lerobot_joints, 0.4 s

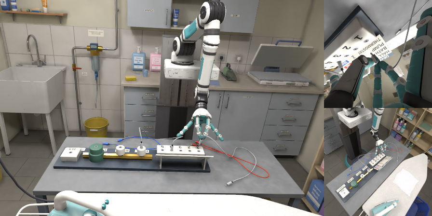R joints -17 49 137 20 -59 -1, 536 67 123, 79 -7 -60, 61 1 79, 6, tips 0 -11 147, 113 -37 129, 7 8 147, -7 9 147, -109 -36 132. Torso joints 892. Base. Camera 1527 -186 706, -91 5 -40, 3 100 6
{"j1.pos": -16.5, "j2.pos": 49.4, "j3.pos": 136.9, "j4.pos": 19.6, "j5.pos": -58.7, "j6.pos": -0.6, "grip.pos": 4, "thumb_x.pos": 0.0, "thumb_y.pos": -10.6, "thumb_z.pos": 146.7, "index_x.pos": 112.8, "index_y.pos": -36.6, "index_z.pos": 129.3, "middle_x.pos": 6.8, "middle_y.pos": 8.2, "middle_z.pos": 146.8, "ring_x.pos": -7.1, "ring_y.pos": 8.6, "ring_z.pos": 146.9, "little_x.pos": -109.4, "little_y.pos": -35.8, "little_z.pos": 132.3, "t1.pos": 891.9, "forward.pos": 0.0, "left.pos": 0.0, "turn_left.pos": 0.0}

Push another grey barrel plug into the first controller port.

{"j1.pos": -18.0, "j2.pos": 54.6, "j3.pos": 134.7, "j4.pos": 23.1, "j5.pos": -62.6, "j6.pos": 0.5, "grip.pos": 1, "thumb_x.pos": 0.0, "thumb_y.pos": -10.2, "thumb_z.pos": 147.0, "index_x.pos": 112.4, "index_y.pos": -36.4, "index_z.pos": 129.6, "middle_x.pos": -5.6, "middle_y.pos": 7.8, "middle_z.pos": 141.9, "ring_x.pos": 4.9, "ring_y.pos": 4.7, "ring_z.pos": 140.9, "little_x.pos": -113.5, "little_y.pos": -36.9, "little_z.pos": 128.2, "t1.pos": 892.0, "forward.pos": -0.1, "left.pos": -0.1, "turn_left.pos": 0.0}
